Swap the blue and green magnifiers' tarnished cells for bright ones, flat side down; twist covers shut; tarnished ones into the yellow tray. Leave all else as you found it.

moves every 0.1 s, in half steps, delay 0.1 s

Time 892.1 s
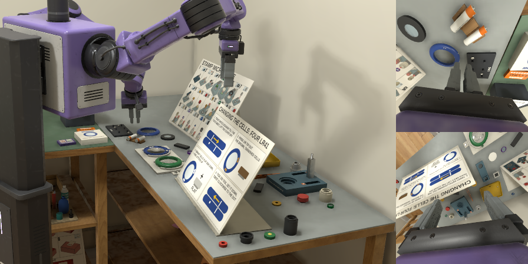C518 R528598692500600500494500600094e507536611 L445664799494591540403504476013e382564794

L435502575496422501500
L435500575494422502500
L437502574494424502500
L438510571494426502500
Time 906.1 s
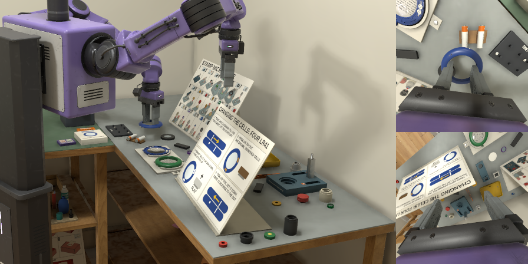C518 R528598692500600500494500600094e507536611 L464664783500600501426500567039e395562790

L524500368498504501500
L523500367
L524502368
L524508375500502500500
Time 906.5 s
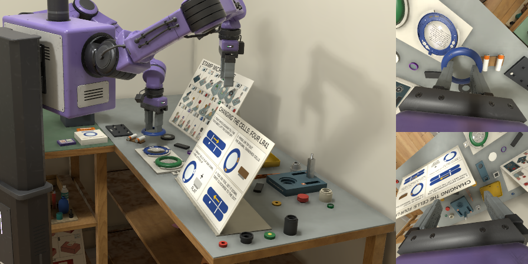C518 R528598692500600500494500600094e507536611 L469664761500600500427500568039e403562784

L518528398
L513548428
L507544463
L502526484
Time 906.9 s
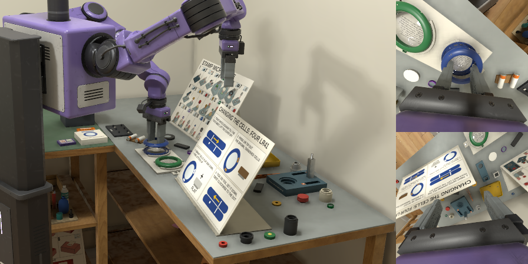C518 R528598692500600500494500600094e507536611 L471669747499600501427499569039e410565779

hold
hold
hold
hold
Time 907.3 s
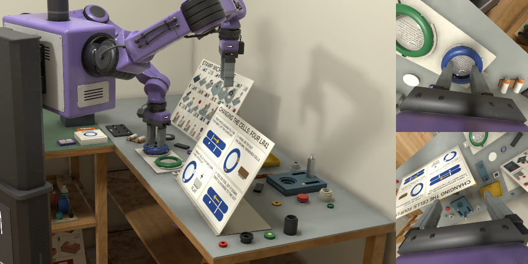C518 R528598692500600500494500600094e507536611 L471671746500600500427500569039e412567778

L500506500
L500510500500502500500
L498512501
L498508501
hold
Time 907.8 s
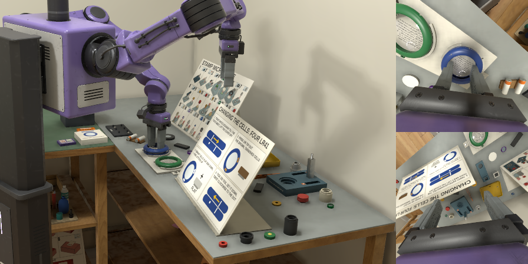C518 R528598692500600500494500600094e507536611 L471673746500600500428500569039e412568778

L500502500
L500504500
L500506500
L500508500
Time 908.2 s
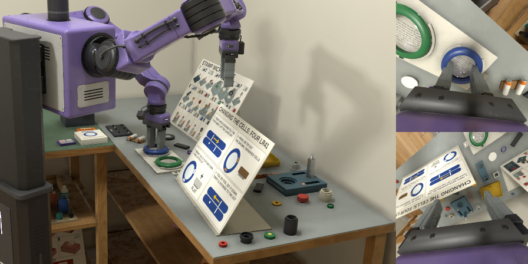C518 R528598692500600500494500600094e507536611 L471673746500600500428500569039e412568778

L500508500
L500508500
hold
hold
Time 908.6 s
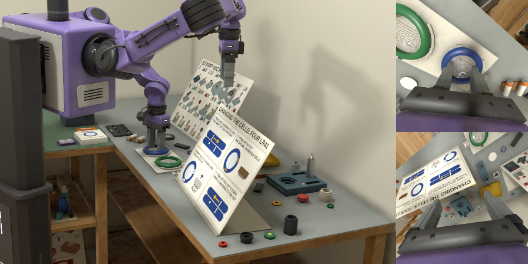C518 R528598692500600500494500600094e507536611 L471674746500600500428500569039e413569778

L500506500500522500500
L500506500500546500500
L500506500500564500500
L500506496500570500500
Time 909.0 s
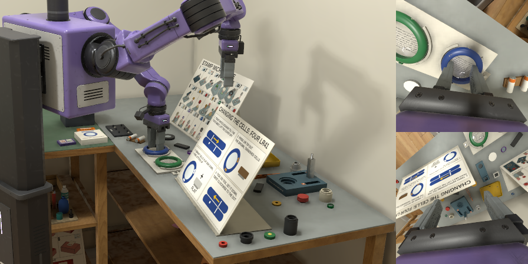C518 R528598692500600500494500600094e507536611 L471674747500600501442499581039e413569778

L502504495500574500500
L501502497500568500500
L500502500500548500500
L500502500500526500500
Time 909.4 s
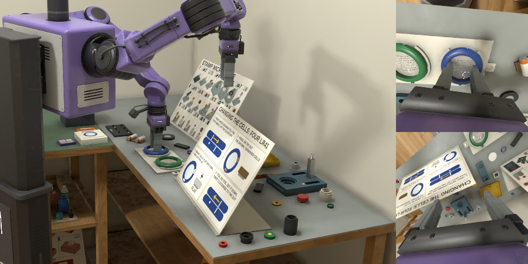C518 R528598692500600500494500600094e507536611 L471674746500600500477500597039e413568778

hold
hold
hold
L500502500500502500506
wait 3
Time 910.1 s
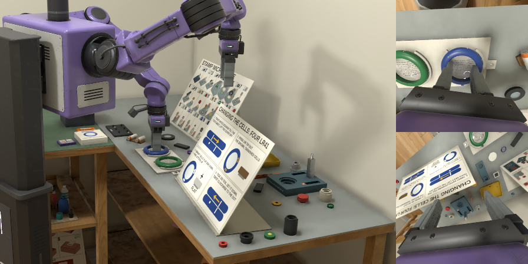C518 R528598692500600500494500600094e507536611 L471674746500600500481500598040e413568778

hold
hold
hold
hold
hold
hold
hold
hold
hold
hold
L500502500
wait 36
L500502500500510500500
L500502500500518500500
hold
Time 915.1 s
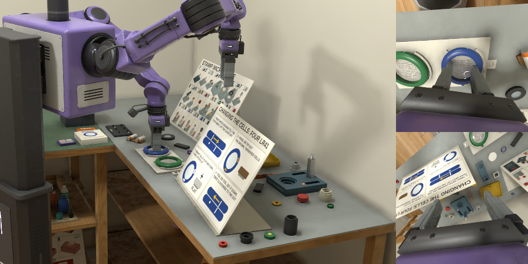C518 R528598692500600500494500600094e507536611 L471674746500600500486500599040e413568778

L500502500500510500500
hold
hold
hold
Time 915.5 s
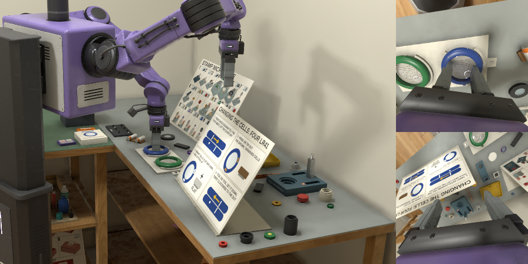C518 R528598692500600500494500600094e507536611 L471674746500600500490500599041e413568777

L500502500500492500500
L500502500500486500500
L500502500500486500500
hold
hold
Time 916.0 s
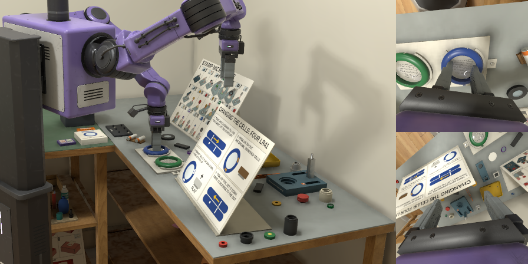C518 R528598692500600500494500600094e507536611 L471674746500600500483500599041e413568778

hold
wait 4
L500502500500490500500
L500502500500484500500e503496497
L500502500500484500500
